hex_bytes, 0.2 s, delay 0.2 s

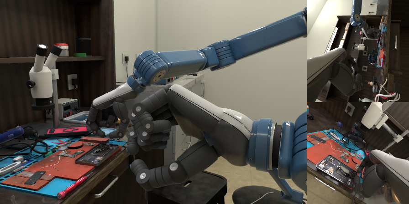R -153 269 809, -8 100 1, -96 -8 26, 2, tips 24 49 155, 25 84 157, 9 61 101, -14 58 90, -31 56 79. L -42 165 389, -89 45 3, 25 54 -80, 3, tips 25 -49 155, 25 -84 157, 9 -62 105, -14 -57 94, -30 -56 85. Camera 307, 0 18 98, 100 0 0

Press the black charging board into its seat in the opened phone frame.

8188147DB6A57E2914FD380080080080080080080480B81F80080080080B7FC80E800800800800800800F96800800800800800800800800800800800800800800800
